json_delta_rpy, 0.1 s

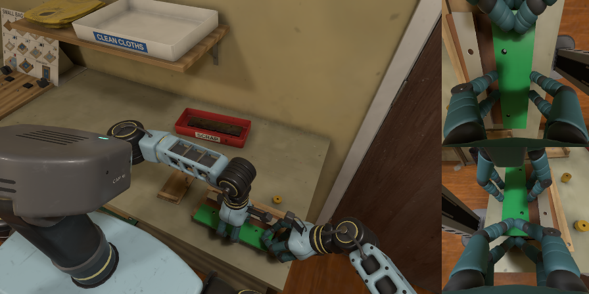R 321 -224 862, 3 71 -70, 100 -5 0, 0, tips 19 -7 131, 19 5 128, -19 6 130, -19 -7 130. L 324 -124 854, 0 0 -100, -100 7 0, 47, tips 18 29 130, 19 -34 131, -19 -33 131, -19 30 131. Base. Camera -8 -245 1538, 63 29 -72, 40 -91 -2

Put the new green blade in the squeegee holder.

{"left": {"grip": 0.44, "thumb": {"thumb_x": 0.0, "thumb_y": 1.3, "thumb_z": 0.0}, "index": {"index_x": 0.0, "index_y": -3.1, "index_z": 0.0}, "middle": {"middle_x": 0.0, "middle_y": -1.1, "middle_z": 0.0}, "ring": {"ring_x": 0.0, "ring_y": 3.3, "ring_z": 0.1}}}
